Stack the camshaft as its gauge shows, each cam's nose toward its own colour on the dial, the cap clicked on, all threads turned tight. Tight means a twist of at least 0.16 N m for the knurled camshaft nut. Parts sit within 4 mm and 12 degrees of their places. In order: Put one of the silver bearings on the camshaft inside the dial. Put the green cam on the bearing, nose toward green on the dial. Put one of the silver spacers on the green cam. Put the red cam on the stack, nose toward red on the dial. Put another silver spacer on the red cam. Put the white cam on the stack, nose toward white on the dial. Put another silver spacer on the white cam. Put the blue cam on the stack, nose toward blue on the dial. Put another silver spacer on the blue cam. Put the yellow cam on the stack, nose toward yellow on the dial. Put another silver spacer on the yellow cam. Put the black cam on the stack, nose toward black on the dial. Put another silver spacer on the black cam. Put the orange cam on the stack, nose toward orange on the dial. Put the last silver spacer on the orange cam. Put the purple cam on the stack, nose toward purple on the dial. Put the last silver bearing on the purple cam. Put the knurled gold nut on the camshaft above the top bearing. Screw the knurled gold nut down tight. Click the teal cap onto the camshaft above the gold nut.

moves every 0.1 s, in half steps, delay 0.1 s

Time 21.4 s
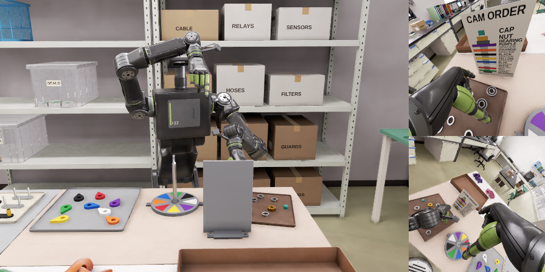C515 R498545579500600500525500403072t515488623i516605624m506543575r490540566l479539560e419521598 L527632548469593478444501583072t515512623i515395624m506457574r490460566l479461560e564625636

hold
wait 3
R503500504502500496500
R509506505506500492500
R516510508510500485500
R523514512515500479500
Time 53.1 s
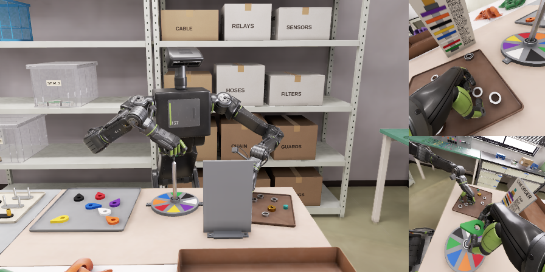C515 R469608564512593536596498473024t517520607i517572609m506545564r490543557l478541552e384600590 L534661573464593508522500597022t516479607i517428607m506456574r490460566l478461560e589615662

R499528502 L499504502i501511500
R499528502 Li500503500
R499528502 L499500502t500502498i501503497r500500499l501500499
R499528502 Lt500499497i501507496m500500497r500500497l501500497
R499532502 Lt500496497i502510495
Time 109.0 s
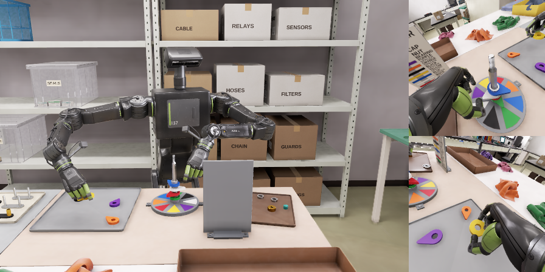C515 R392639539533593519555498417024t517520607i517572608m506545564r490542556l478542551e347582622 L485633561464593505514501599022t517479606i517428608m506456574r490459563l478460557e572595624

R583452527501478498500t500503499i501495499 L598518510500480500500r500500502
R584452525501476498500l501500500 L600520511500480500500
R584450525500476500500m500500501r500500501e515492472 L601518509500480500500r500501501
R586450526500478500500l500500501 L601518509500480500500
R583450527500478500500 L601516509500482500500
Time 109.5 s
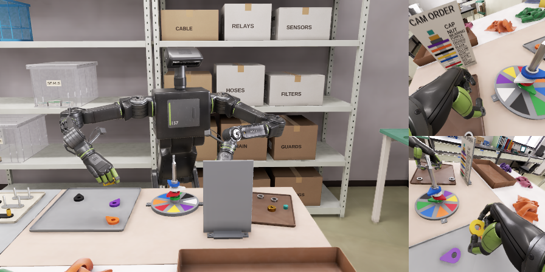C515 R416625547527593526573498432024t517520607i517572608m506545563r490543556l478542551e351580616 L515639563463593497494501600021t516478606i517428607m506457574r490460566l479461559e589596643

R583452527500478500500 L601518509500482500500e534488556
R583452527500478500500 L599518508500480500500
R584452525501478498500 L598518510500480500500
R584452525501478498500 L600518511500480500500
R583452527500478500500 L601516509500480500500
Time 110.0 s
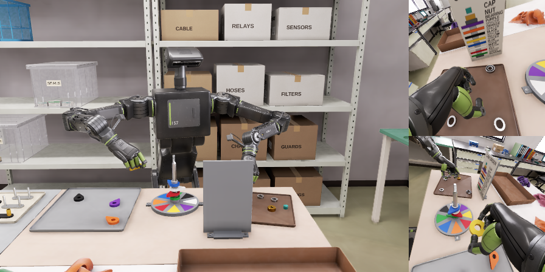C515 R436614554521593531585498447024t517520607i517572608m506545564r490543557l478542552e357580607 L539643565464593492478501598021t516478606i517428607m506457574r490460566l479461559e596594656

R583454527500476500500 L598518510500480500500
R585460528500474500500e556490448 L598518510500480500500
R586474526501472498500e563488447 L596522509501480498500
R583486527499468497500 L590526508501482498500e509488527
R569496524498472499500 L562538507500488500500
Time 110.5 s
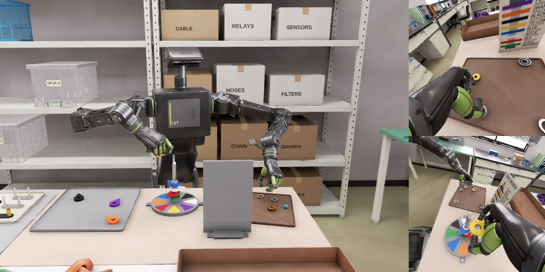C515 R461603561512592536596499471024t517520607i517572608m506545564r490543557l478542552e374578591 L569650568467593485459500591021t516478606i517428607m506457574r490460566l479461559e601591669

R550500517500480500500 L532542503498492499500
R525504508500490500500 L510534503
R505504503 L502514501
R496502503 L497502501500500500500
L496498503
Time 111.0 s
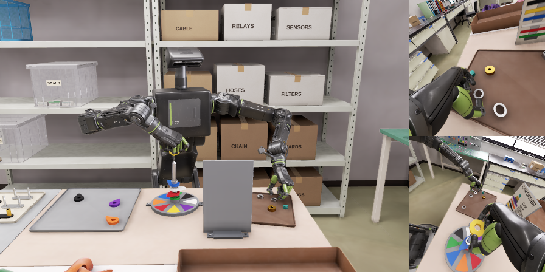C515 R470604564507593537599499483024t517520607i517572608m506545564r490543557l478542552e380578588 L576658568468593483455501589021t516478606i517428607m506457574r490460566l479461559e600593670

hold
hold
hold
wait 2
R495500502500498500500 L496496500
R493500501t501503499i500495498m500500501r500499500
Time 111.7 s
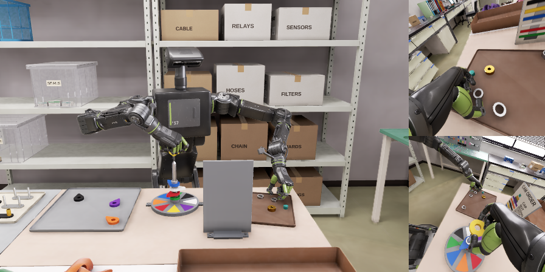C515 R470604564508593537599499483024t517520607i517572608m506545564r490543557l478542552e380578588 L576658569468593483455501589021t516478606i517428607m506457574r490460566l479461559e600593670

hold
L497498501
hold
hold
R498502504500502500500 L499502502
R498510504500504500500 L501508503
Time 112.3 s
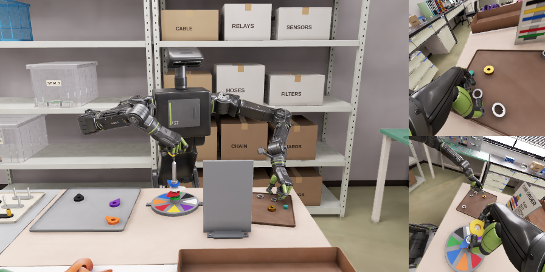C515 R469604564507593537599499484024t518520607i517572608m506545565r490542557l478542552e380579588 L575658568468593483455501589021t516478606i517428607m506457574r490460566l479461559e600593669

R496518503 L501514503
R496524503 L499514502t500497500i500503500
R499526502 L497512501t501488500i501512500
R499526502 L497506501
R499526502 L499502502t501491500i501505500
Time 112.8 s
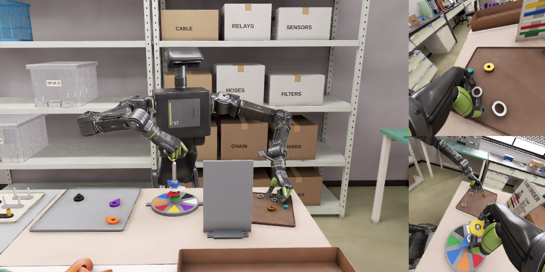C515 R469611564508593537598499482024t518520607i517572608m506545565r490542557l478542552e379582589 L575662568468593483455500589013t517473607i517434608m506457574r490460566l479461559e600594669

R497528501 Lt500502498i500501498
R499530502 Lt500499497i501505497m500500497r500499498l500499498
R499530502 Lt500496497i502509496r500500497l501500497
R498540504t500504499 Li501507497m500500497
R497548501t500503499 Lt500492498i501509497m500500497r500500497l501500497
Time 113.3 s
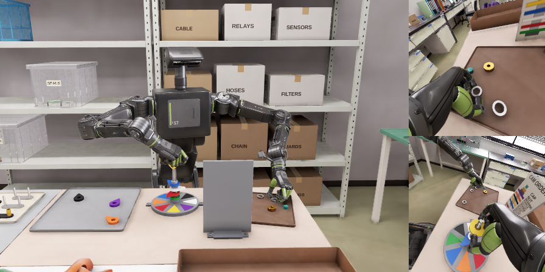C515 R469618564508593537598499482024t518520607i517572607m506545565r490542557l478542552e379585589 L575662568468593483455501589013t517473606i518435607m506456572r490459564l479461558e600595669

R497554501 Lm500500497r500500497
R497554501t500504499 Lm500500497l500500498
R497542501t500503499 Lm500500497r500500497l500500498
R497526501e499506502
R499514502 Lm500500497r500499497l500499498
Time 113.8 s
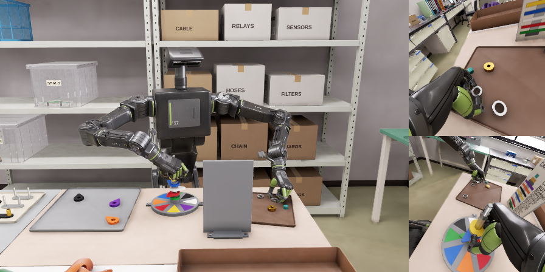C515 R469631564508593537598499482024t518520607i517573608m506545565r490542557l478542552e379591590 L576662568468593483455501589012t517473607i517435608m506456567r490460560l479461554e600594669

R497510501
Rt499503499
Ri501494498 Lm500499498r499499499l500499499
Rt499504499i501493498m500500499
Rt500503500i501495499
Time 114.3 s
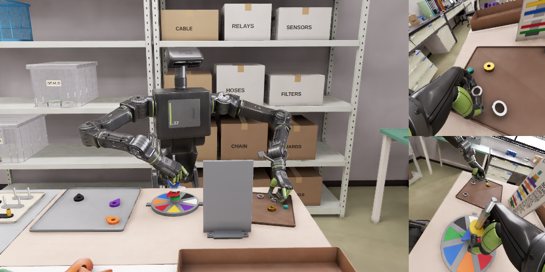C515 R469634564508593537598499482024t517520606i517573607m506545565r490542557l478542552e379591590 L576662568468593483455501589012t517473607i517435608m506456564r490459557l479459552e600595669

Lr500499499l500499499
Rt500501500i500498500 L497490501
Rt500499500i500501500m500500501 L496478503
R498496504t498497500i499503500 L491464500500502500500
R498494504t498496500i499504499 L484458501
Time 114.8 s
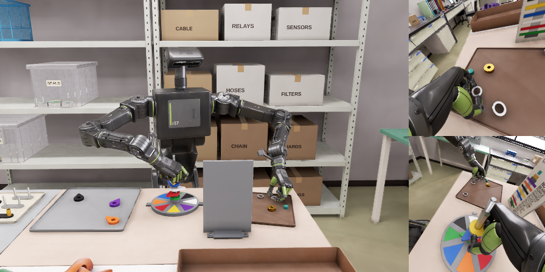C515 R469634564508593537598499482025t518519607i517574608m506545564r490542557l478542552e379591590 L575659569468593483455501589013t517473607i517435608m506455563r490458556l478458551e600594669

R497488501t499496501i499504500 L469454500500506500500
R498480499m500500502r500499502l500499501 L451454499500508500500
R495474484m500499505r500499504l500500503 L437454496500510500500
R490476463m500500506l501498505 L428456496500512500500
R468488457500498500500m500500506l501499503 L422456498500512500500
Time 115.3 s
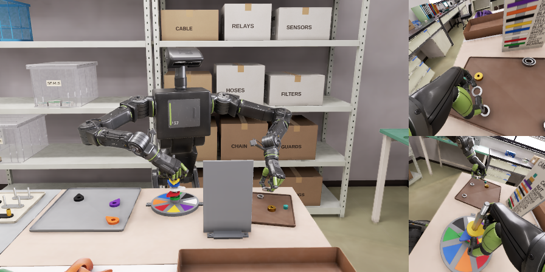C515 R468630561508593537598499482031t516515608i516578608m506544568r490541560l478541554e379590590 L564648568467593486461500592013t517473607i517435608m506455563r490458556l478458551e600592668

R440500464500496500500t500500499m500500505r500500502l501498504 L423456496500512500500e494490468
R415510485498494499500r500500502 L422454498500514500500e491490461
R405516509500492500500 L422454498500514500500
R402518524500490500500r500500502l500500502 L421454500500514500500
R404516525500490500500r500500502e448494540 L422454498500512500500
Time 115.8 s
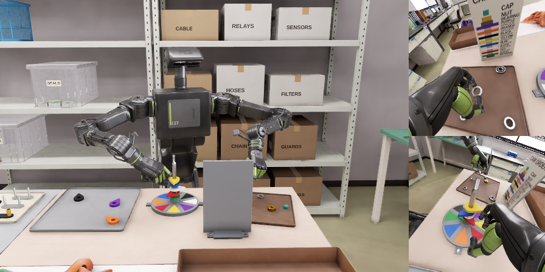C515 R447632557506593537599498488031t516515607i516578608m506544574r490541563l479539558e370590596 L541635566465593490473500596013t517473607i517435608m506455563r490458556l478458551e597590657

R405518523500490500500r500500502 L423456496500512500500
R405518523500490500500 L423456496499512502500
R405518523500490500500r500499501 L425456497499514502500
R404518525502492501500r500499501 L425454497500514500500
R404518525502492501500 L424454499500512500500e467482442
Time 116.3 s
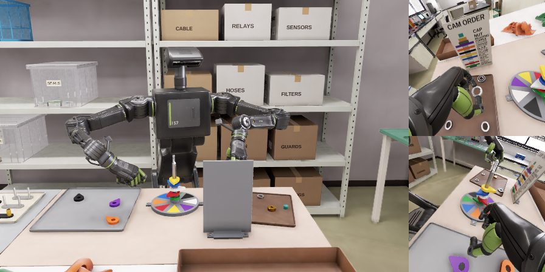C515 R424637562504593537600497496031t516515607i516578608m506544574r490541565l478539560e360589605 L522625565464593494484500599013t517473607i517435608m506455563r490458556l478458551e593589646

R405518523499490502500 L424456499500512500500e466478444
R407516524500490500500 L425456497500512500500
R407516524502492501500 L425456497500514500500
R407518524499492502500 L427456498499514502500
R407518524499490502500 L427456498499512502500
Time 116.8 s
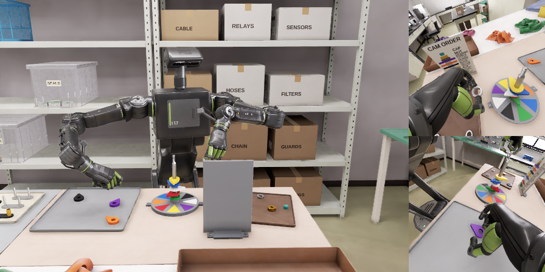C515 R395643569500593537600498505031t516515607i516578608m506544574r490540566l478539560e351586617 L499612564463593499497500600013t517473607i517435608m506455563r490458556l478458551e580583628

R407516524500490500500 L424460499500512500500
R407516524502490501500 L422466498500514500500
R409520523502492501500 L423476496500516500500e447482459
R412526522499492502500 L425484497499518502500e449482464
R434536518499492502500 L435494500497516501500e450496470
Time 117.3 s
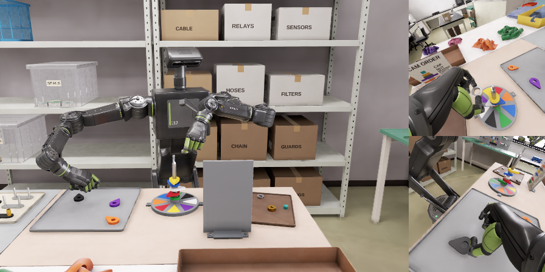C515 R369650574498593537599497513031t516515607i516578608m506544574r490540566l478539560e348585621 L477604562463593504511500599013t517473607i517435608m506455563r490458556l478458551e566578616

R465544511 L448500500497512501500e460500477
R488534505e509510487 L470502501500508500500e473502486
R498516504 L490502502
hold
R503500504 L503502504499500502500
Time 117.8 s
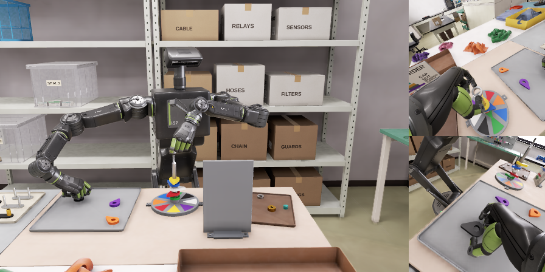C515 R364657575497593537599498515031t516515607i516578608m506544574r490540566l478539560e349587619 L469605562464593506517500598013t517473607i517435608m506455563r490458556l478458551e560579613

hold
hold
R502498501
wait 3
R503496504 L503498504
R505496503 L504498505
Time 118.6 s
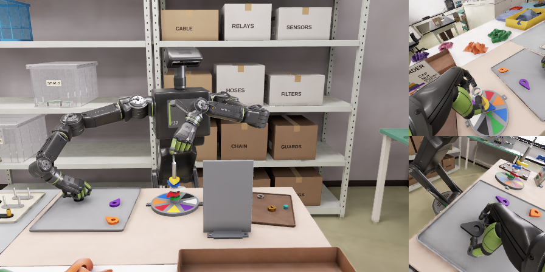C515 R364657575496593537599498515031t516515607i516578608m506544574r490540566l478539560e350587619 L469605562463593506517500598013t517473607i517435608m506455563r490458556l478458551e561579613

R505496503 L504498505
hold
hold
R501498503
R503504504 L503504504
R505510503500498500500 L503510504
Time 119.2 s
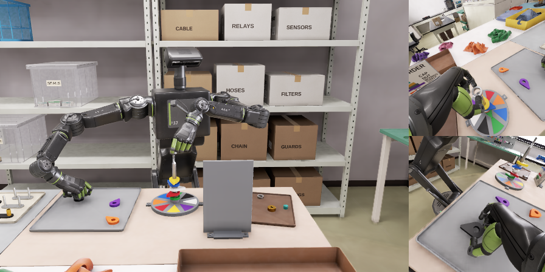C515 R365658576496593537599498515031t516515607i516578608m506544574r490540566l478539560e350587619 L470606562463593506517500598013t517473607i517435608m506455563r490458556l478458551e561580614

R505514503 L503518504
R504516502t500505499i501494499 L501524503
R502512501t501512499i502489500 L501526503
R501506503i501489500 L501526503
Rt499501500i500499500 L504526502
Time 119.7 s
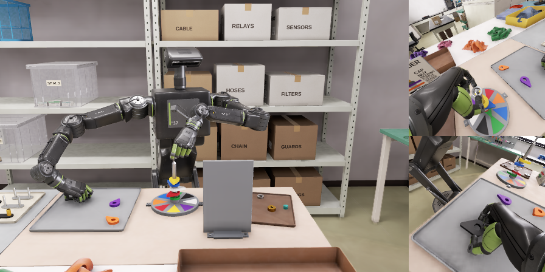C515 R365661575496593537599498515024t517520606i517573608m506544574r490540566l478539560e351589618 L470612563463593506517500598013t517473607i517435608m506455563r490458556l478458551e561583614

Rt499504499i500497498m500500497r500500498l500500498 L502526501
R501504503t499507498i501494497r500500497l501500497 L502526501
Ri501493497m500500497 L501528503
Rt500509498i502491497m500500497r500500497l501501497 L501534503
Rm500500497r500500497 L501544503
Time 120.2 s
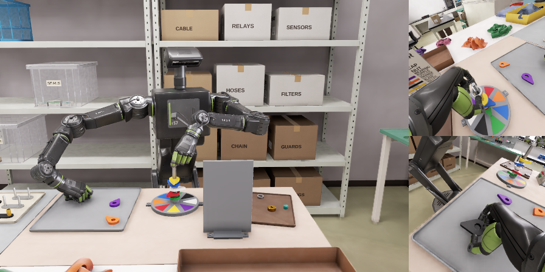C515 R365661575496593536599498515023t517520606i517573607m506544571r490540563l479539557e351589618 L470620563463593506517501598013t517473607i517435608m506455563r490458556l478458551e562587615

Ri501491498m500500497l501500498 L502550501e498522504
Rm500500497r500500497l500500498 L501548503
L501532503
Rm500500497r500501497l500500498 L501518503
L502512501
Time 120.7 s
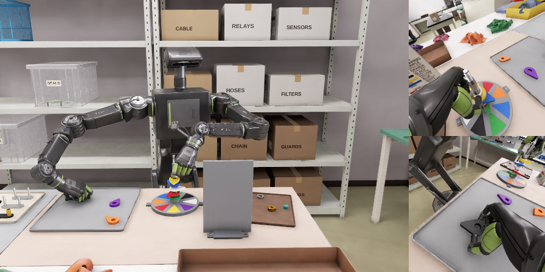C515 R365661575496593536599498515023t518521606i517573607m506544566r490540559l479540554e351589618 L470631563463593506517500598013t517473607i517435608m506455563r490458556l478458551e562593616

Rt499509498m500500497l500501498 L502508501
hold
Rm500501498r499501499 L501500503
hold
hold
Rr500501499l500501499
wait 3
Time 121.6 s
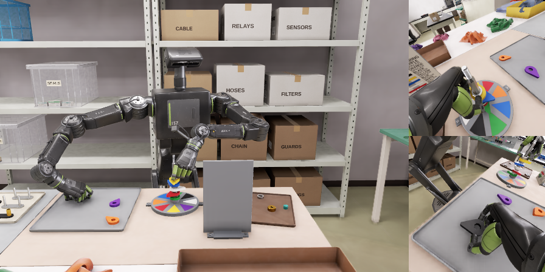C515 R365661575496593536599498515024t518521606i517573607m506545562r490542556l478542551e351589618 L470633563463593506517500598013t517473607i517435608m506455563r490458556l478458551e562595617

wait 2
R503490504 L501498503t501496498i501505498
R503476504 Lt500499500i500501500
R509462500498504499500t499508498i501492497r500501500 L501496503t500502500i500498500
R521454499498508499500t500505499i501495498 L503494504t499505500i499496500
R541450499500514500500t500504499m500500501 L503486504t499507500i499493500m500501503r500501502l500501501
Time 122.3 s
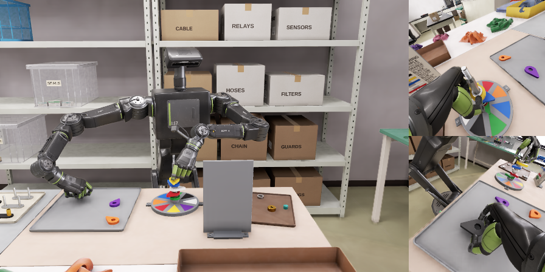C515 R367656575497593536599498514024t516521606i517573608m506545562r490543556l478542551e349587620 L470633563464593506517500598015t517474607i517433608m506455563r490458556l478458551e562595617

R560450497501520498500i501496499l500500501 L504478502500500500500m500500506r500503503l501503503
R571452494501526498500r500500501 L519476498t500502500m500502507r500501506l500501504
R578452493500528500500m500500501 L539478495i500499499m500500506r500501504l500501503
R581452492500528500500i500495498 L564486495500504500500m500500505r500500503l500500502
R582450493500530500500 L582496498500512500500r500500502l500500503
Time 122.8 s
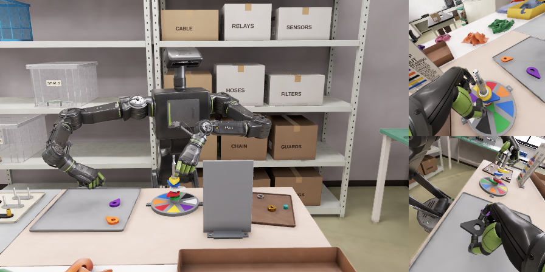C515 R384644574504593537600498493024t516521606i517573608m506545564r490543557l478542552e346582625 L475628562464593506518500598022t517479607i516427608m506457571r490460562l478460555e565592618

R582450493500530500500t501505499 L592508505500520500500m500500503r500500502e564492546
R582450493500530500500t501504499i501496499 L593518512500528500500r500500502l500500503
R580452494501530498500 L588524516500532500500r500500502l501500502
R580452494499530497500 L587526518500534500500r500500502
R581452492498530499500 L587524518500534500500r500500502l501500501
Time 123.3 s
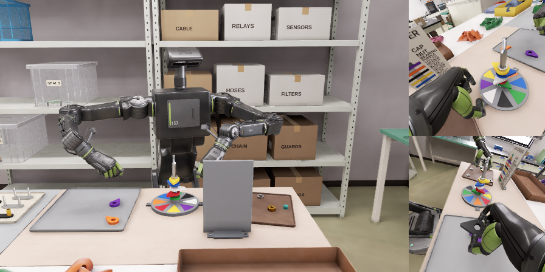C515 R408629571516593534593498464024t517521606i517573607m506545564r490543557l478542552e345579628 L502633565467593516542500591022t517479607i517427607m506457574r490460565l478460559e583592633

R581452492500530500500 L590524517500534500500
R581452492500528500500 L588524516500534500500
R581452495500528500500e510500476 L589524519500534500500
R581452495500530500500e512496472 L587524518500534500500
R582452493501530498500 L589524519500534500500
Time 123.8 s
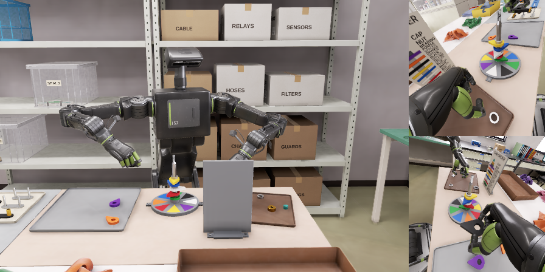C515 R428618569523593530582498443024t517521606i517573607m506545564r490543557l478542552e346579624 L524639569472593525566500575022t517479607i517427607m506457574r490460566l479460559e588595640

R581452492501530498500 L589524519500534500500
R581452492500530500500 L588524516498534499500
R582454493498528499500 L588524516498534499500
R584460494498526499500 L587524518500534500500
R584470494500520500500 L583528518500532500500e488498480
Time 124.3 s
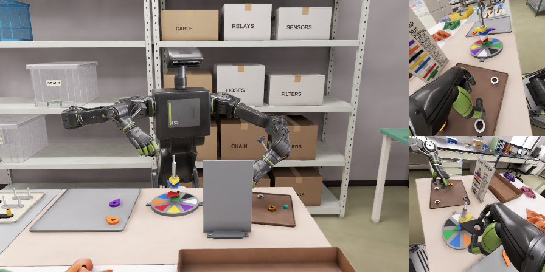C515 R450606566530593523564498424024t517521606i517573607m506545564r490543557l478542552e353579612 L548646574480593532586501552022t517479607i517427607m506457574r490460566l479460559e588597643

R584482494501512498500 L573534515500528500500e484498474
R573494493501506498500e555500445 L549540510499520497500
R558500496e543498459 L524544506499510497500
R532502499 L507530504
L501512503500502500500
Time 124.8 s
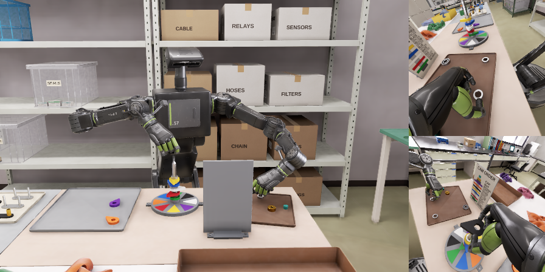C515 R469604564532592521558499419024t517521606i517573607m506545564r490543557l478542552e367579597 L562657577486592535594501535022t517479607i517427607m506457574r490460566l479460559e585599638

R499502502 L497502501
hold
L499498502
hold
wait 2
R498498504
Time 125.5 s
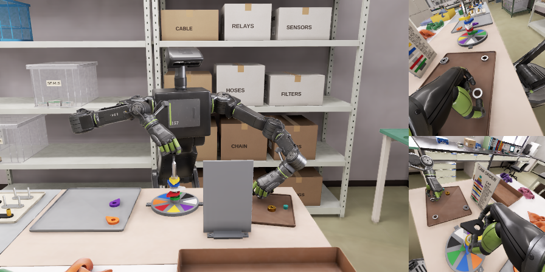C515 R470605564532592521558498419024t517521606i517573607m506545564r490543557l478542552e368580596 L562658577486592535594501535022t517479607i517427607m506457574r490460566l479460559e584600637

R496500503 L496498503
R495500502
hold
hold
hold
R500500504499506502500 L500504500
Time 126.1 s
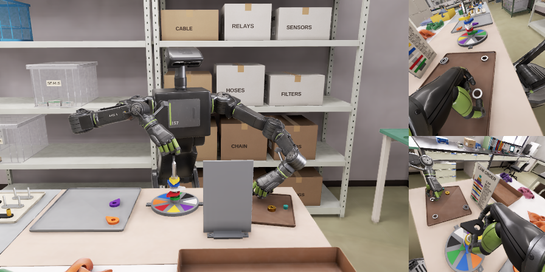C515 R469605564532592521558498419024t517521606i517573607m506545564r490543557l478542552e368580596 L561658577486592535594501535022t517479607i517427607m506457574r490460566l479460559e584600637

R498506504499512502500 L499510497
R498512504500510500500 L498514499
R498518504500508500500 L499514502t501494500i501506501
R498522504 L499510502t501488500i501511501
R498524504 L499506502i502512500
